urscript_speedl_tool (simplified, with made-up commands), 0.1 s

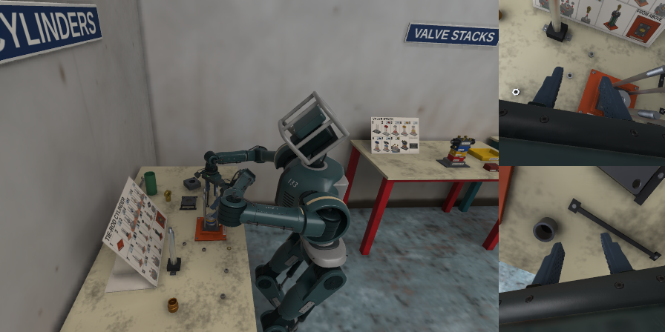R -164 885 1295, 0 100 0, -76 0 65, 52. L -113 762 965, -64 75 -17, -25 1 97, 51. Base. Camera 967, 2 48 88, 100 -5 0

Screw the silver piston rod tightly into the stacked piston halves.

right: speedl(in_tool([0.000, 0.000, 0.000, 0.00, 0.00, 0.00]), a=5)
right: rq_move(134)
left: speedl(in_tool([0.132, -0.039, -0.011, 0.86, -0.43, -1.11]), a=5)
left: rq_move(136)
set_base([0.000, 0.000, 0.00])
